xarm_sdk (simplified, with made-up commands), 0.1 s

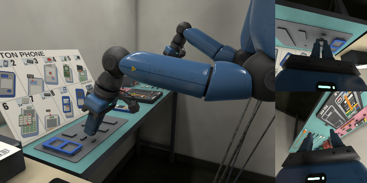R 494 -302 160, 41 -9 -91, 51 85 15, 58. L 470 289 43, 42 6 -91, -15 99 0, 13. Base. Camera 97 620 284, 52 -82 -25, -84 -54 1
right.set_servo_cartesian([494.4, -302.4, 160.0, 170.4, 23.2, 145.1])
right.set_gripper_position(521)
left.set_servo_cartesian([470.4, 288.6, 42.7, -179.8, 24.9, -171.2])
left.set_gripper_position(120)
base.move(0.0, 0.0, 0.0)

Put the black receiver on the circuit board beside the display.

right.set_servo_cartesian([494.5, -302.5, 160.1, 170.4, 23.2, 145.1])
left.set_servo_cartesian([487.6, 250.2, 59.4, -179.8, 24.9, -171.2])
left.set_gripper_position(101)
